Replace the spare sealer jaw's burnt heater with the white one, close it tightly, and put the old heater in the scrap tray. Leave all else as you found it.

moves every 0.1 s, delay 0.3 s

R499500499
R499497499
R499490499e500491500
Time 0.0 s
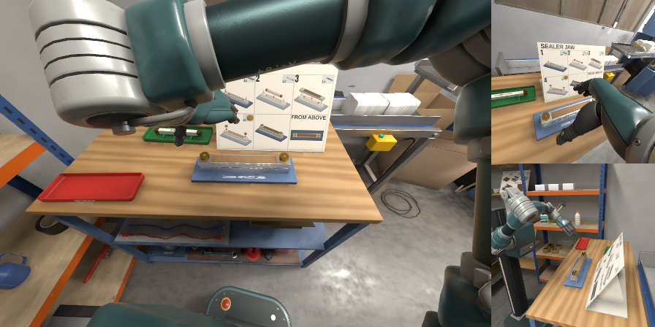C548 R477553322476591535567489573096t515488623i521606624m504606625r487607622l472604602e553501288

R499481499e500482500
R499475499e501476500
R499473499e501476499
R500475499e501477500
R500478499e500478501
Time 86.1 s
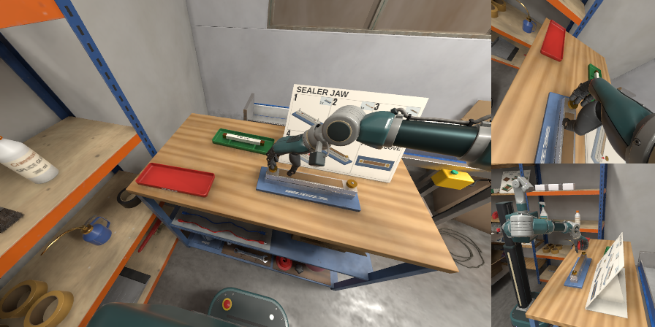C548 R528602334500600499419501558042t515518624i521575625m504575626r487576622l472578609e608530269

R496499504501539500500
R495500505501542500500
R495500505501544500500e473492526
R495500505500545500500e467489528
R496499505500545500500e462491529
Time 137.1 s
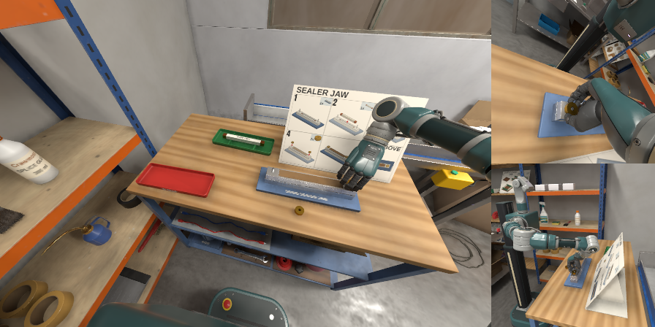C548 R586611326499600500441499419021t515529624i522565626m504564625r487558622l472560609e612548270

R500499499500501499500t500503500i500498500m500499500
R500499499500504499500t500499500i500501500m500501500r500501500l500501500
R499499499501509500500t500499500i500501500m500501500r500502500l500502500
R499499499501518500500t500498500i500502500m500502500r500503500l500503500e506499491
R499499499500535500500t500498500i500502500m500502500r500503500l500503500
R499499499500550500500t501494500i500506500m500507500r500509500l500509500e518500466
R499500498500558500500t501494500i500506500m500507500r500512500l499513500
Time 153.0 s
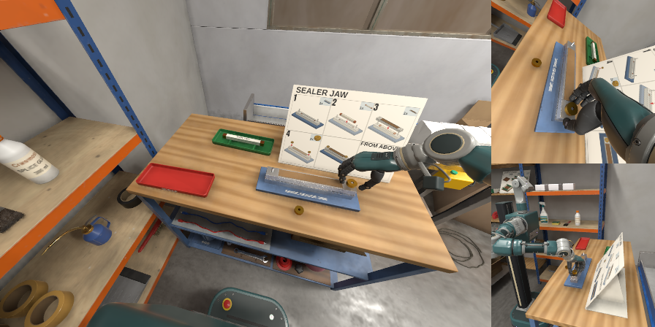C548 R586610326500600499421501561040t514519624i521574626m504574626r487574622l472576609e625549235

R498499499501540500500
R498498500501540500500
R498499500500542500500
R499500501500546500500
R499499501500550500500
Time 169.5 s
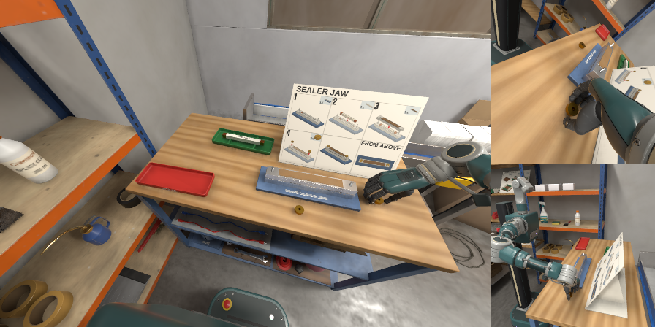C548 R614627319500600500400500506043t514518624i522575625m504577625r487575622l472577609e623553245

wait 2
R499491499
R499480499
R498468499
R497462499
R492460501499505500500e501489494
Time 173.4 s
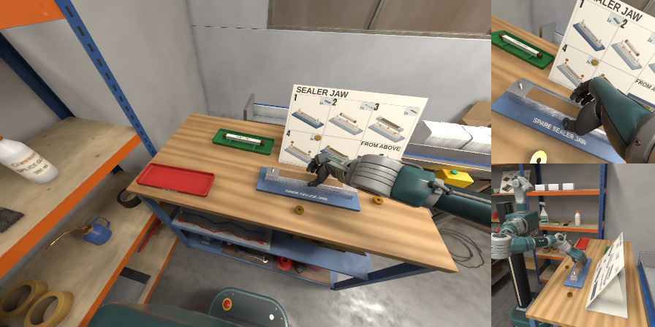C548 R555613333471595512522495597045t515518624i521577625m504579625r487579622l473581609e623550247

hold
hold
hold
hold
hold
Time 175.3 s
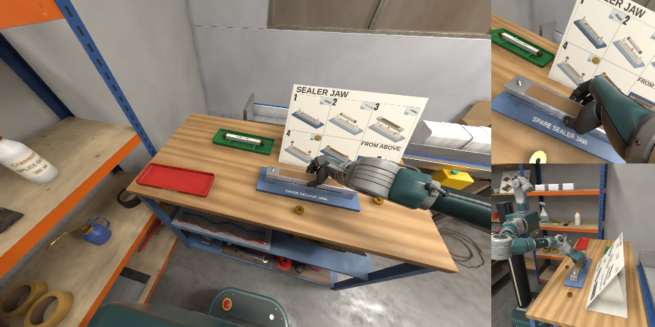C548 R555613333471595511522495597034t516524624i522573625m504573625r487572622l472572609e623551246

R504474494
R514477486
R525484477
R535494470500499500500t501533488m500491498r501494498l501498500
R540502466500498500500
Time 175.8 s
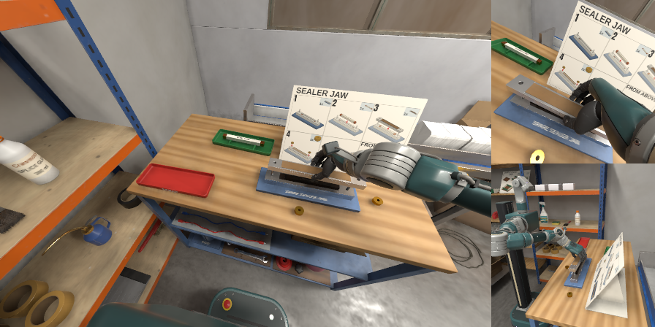C548 R557602332471595512522495597034t517523624i521573625m504572625r487571622l472571609e623548244

R542506465500498500500
R541505464500498500500
R542505464e488522438
R542506465500499500500e486522442
R541509466500498500500e483521448
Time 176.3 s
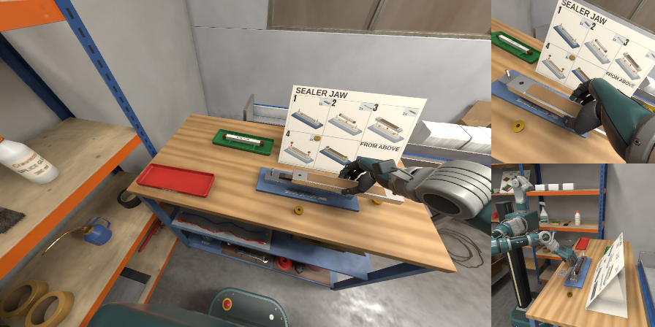C548 R575602317471595511520495598034t517523624i521572625m504572625r488571621l473570609e626553217

R535516470e484513459
R526527477e487508472
R515538486e493503486
R507542494t500533488r500496499e498500497
R501538499e502498505
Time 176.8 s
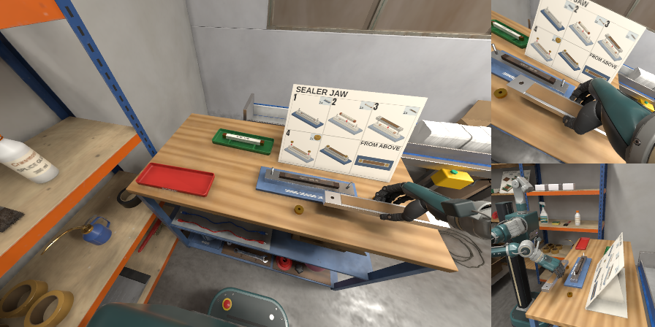C548 R596606301471595511518494598034t517523624i521572625m504572625r488571621l473570609e619562191

R499528500e503497507
R498517500e502499504
R499506499
hold
R499500499
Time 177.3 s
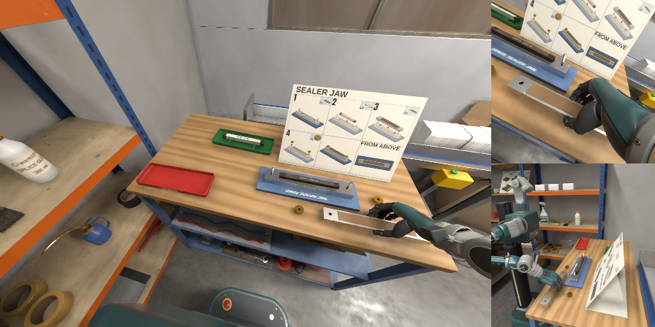C548 R599626298471595510518495598034t517523624i521572625m504572625r487571621l473570609e618562189

hold
R499498500
hold
Rt499533488
hold
R499500500t498529490i500484496m501492497
Rt499512497i500493499m500497499r500498500l500499500
R498501499500499500500t500499500i500501500m500501500r500501500l500501500
Rt500499500i500501500
Rt500499500i500502500m500502500r500502500l500502500
Rt500498500i500502500m500502500r500503500l500503500
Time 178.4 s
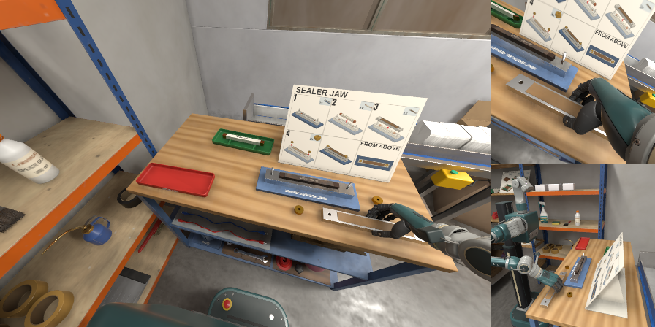C548 R599626298471595510518495598034t516523624i521573625m504572625r487571622l473570609e619562189

Rt500495500i500504500m500504500r500505500l500506500
Rt499490500i500510500m500508500r500509500l500509500
Rt499492500i500507500m500506500r500509500l500509500
Ri500503500l500507500
R499499500t499499500i500498500r500501500
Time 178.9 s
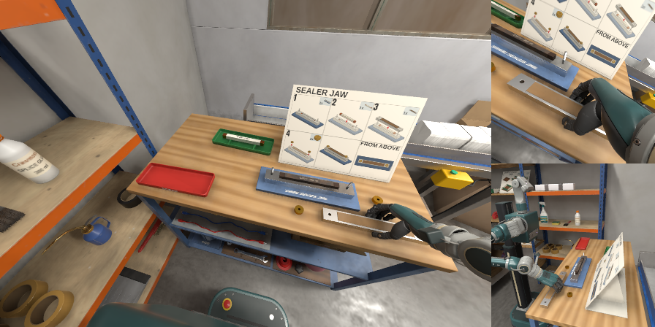C548 R599626298471595510517495598043t516518624i521578625m504576625r487576622l473576610e619562189

R499490500
R499479500
R498469500
R497463500
R491461505500500501500
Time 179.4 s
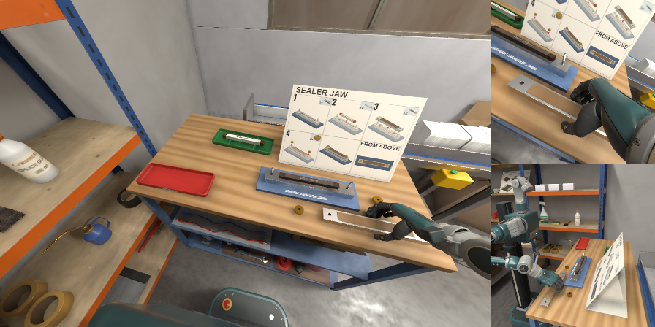C548 R599624298471595510517495598054t515512624i521582625m504581625r487582622l473584610e618562189

R483463512500500502500e505501511
R472474523500501504500
R463486531500501505500
R457496535499501506500
R455499536499501506500
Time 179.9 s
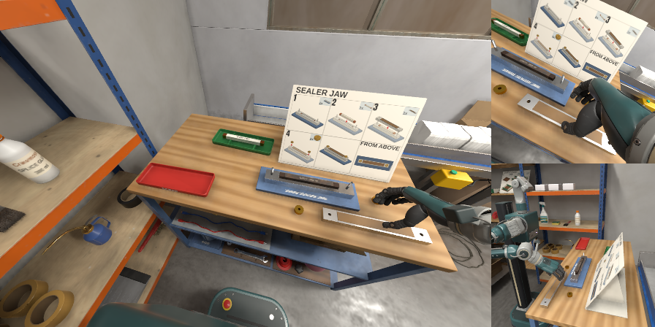C548 R595606302469594511518495598054t515512624i521581625m504581625r487582622l473584610e619562189

R455500536500502507500
R455500536501502507500
R457500535500502506500
R458499534500501506500
R465499528500501505500e496490545
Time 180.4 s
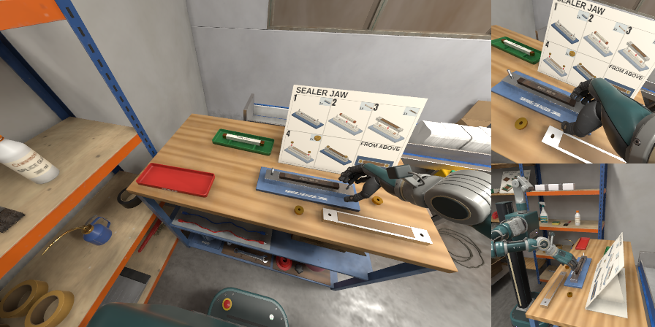C548 R573605319459591510520498598054t515512624i521581625m504581625r487582622l473584610e626555213

R474499520501501504500e495493532
R486499510
hold
hold
hold
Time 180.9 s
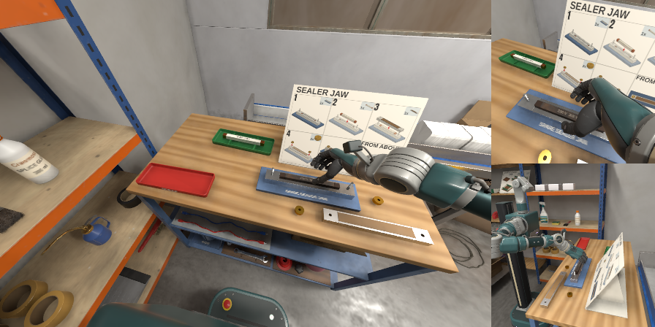C548 R556604333452587511522500598054t515512624i521581625m504581625r487582622l473584610e625549237

hold
Ri500501500
Rt500496501i499506501m500492497r500496499l500499500
Rt500488501i497514501m501477485r501481491l502487499
Rt500480500i495520499m502464463r502461470l504467489
Rt500480498i495518497m502471457r503463453l506456464
Rm502486467r502479459l504470454
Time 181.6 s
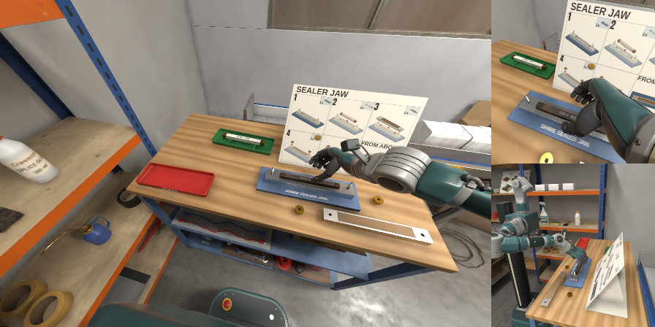C548 R555604333451587511522500597056t515510625i520585626m504577623r487580621l473583610e625549239

Rr501495477l502489463
Rm500500494l500500483
Rr500500495l500501495
Rr500501496
hold
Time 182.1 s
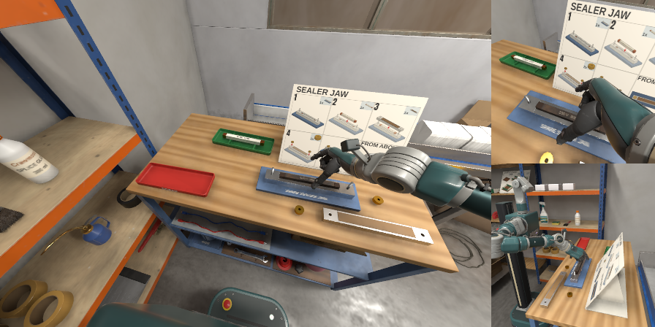C548 R555604333451587511522500597071t515488623i515606623m506543576r490539571l479539561e625549239

hold
Rr500500499
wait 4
R498500499t500504501i500489502
R498502499t500510502i500484502
R499504499t500511501i500483501
R499504500t500513500i500488500
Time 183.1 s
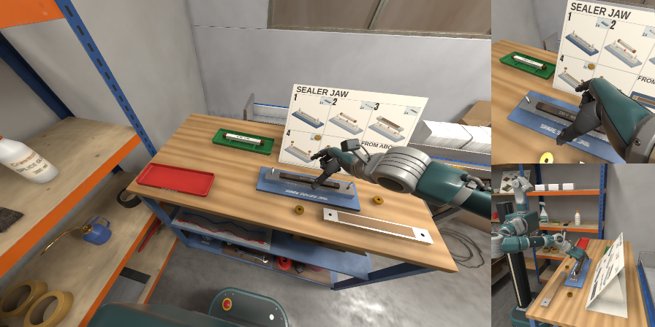C548 R555604333451587511522500597072t515488623i515606624m506544575r490540566l478539560e625549239

R499504500t500510500i500488500
R499504499t500511500i500487500
R499504499t500512500i500488500
R499504499t500511500i500488500
R499504499t500510500i500495500
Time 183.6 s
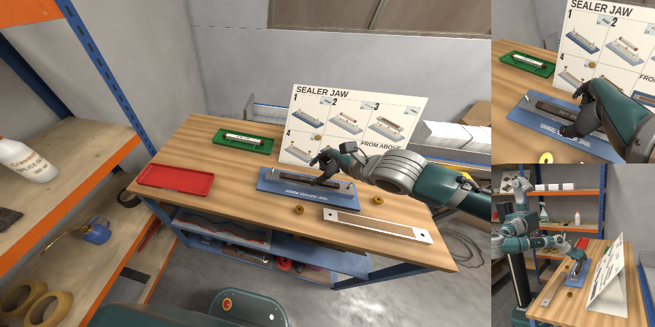C548 R555606333451587511522500598040t515506625i515580625m506544575r490540566l478539560e625549239

R499505499t500509500i500495500
R499504499t500510500i500496500
R499504499t500501499
R499504499t501511498i502485497m500500498r500500498l501500498
R499504499t500503500i500499500m501500500r500500501l501500500
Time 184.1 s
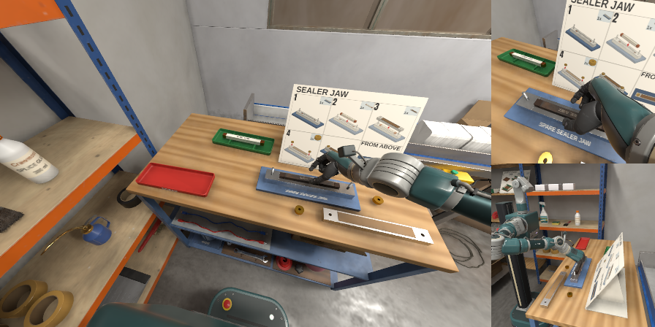C548 R556609333451587511522500597021t515520625i515570625m506543574r490540566l478539560e625550239

R499504499t501508499i501493498m500500499r500500499l500500499
R499504499t500499501i499507501m500500501r500500501l500500501
R499505499
R499504499
R499504499
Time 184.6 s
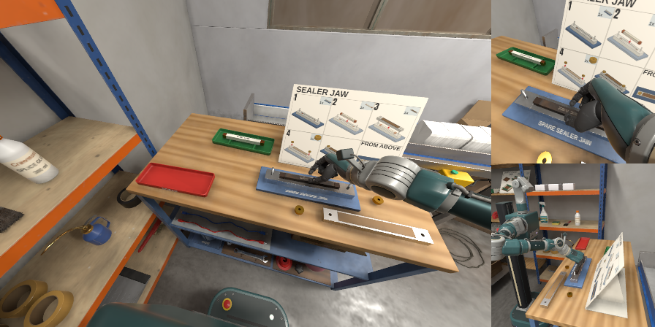C548 R556611333451587511522500597008t516529624i516561624m506543574r490540565l479539559e625551240

R499504499500501500500
R499505499
R498504500
R499504500
R499503499
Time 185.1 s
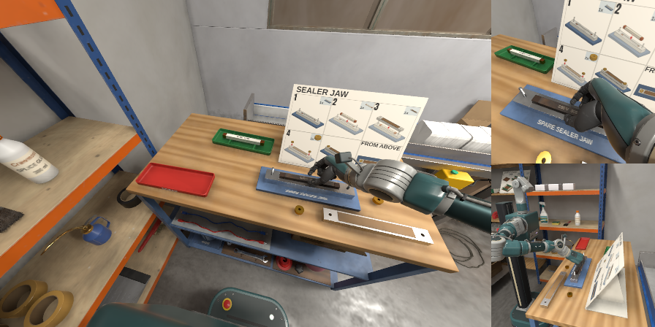C548 R556613333451587512523500597013t515527624i516566625m506543574r490540566l479539560e625552240

R499504499
R499503499
R499504500
R499503499
R499503499
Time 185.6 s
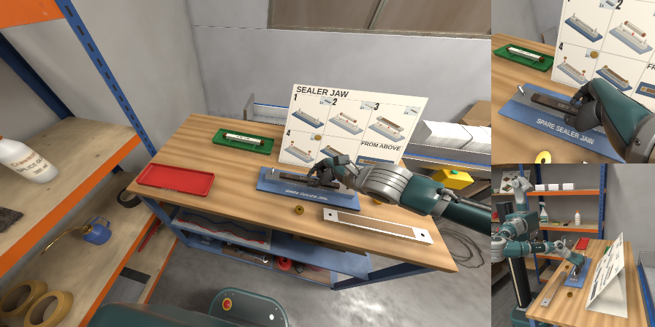C548 R556615333451587512523500597013t515527624i516566625m506543574r490540566l479539560e624553240

R499499499
Ri499500501
hold
Ri499500500
hold
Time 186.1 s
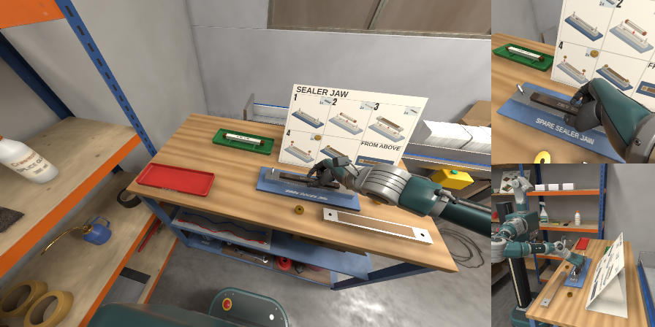C548 R556616333451587512523500597013t515527624i516566625m506543574r490540566l479539560e625553241

hold
Rt500504500i501495500
R498500499t500505500
Rt500505500
Rt500502499
Rt501508498i501492498m500500499r500500499l500500499
Rt501515495i502486495m500500497r500500497l500500497
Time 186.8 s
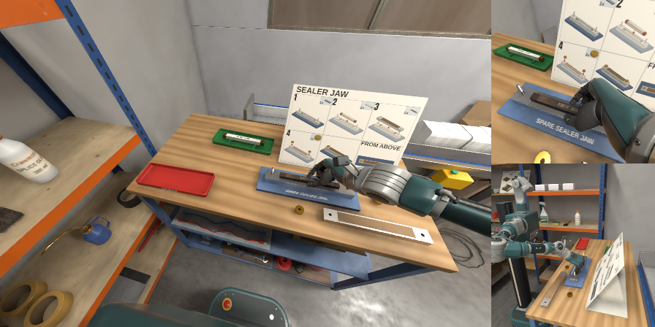C548 R556616333451587512523500597010t515528625i516564626m506543574r490540566l479539560e624553241

Rt501519494i502483493l501500497
Rt501517495i502486495m500500497r500500497
R499499500t502519494i502487495m500500497r500500497l501501498
R499495499i502488496m500500497l501500498
Rt502517495i501490497m500500497r500500497l500500498
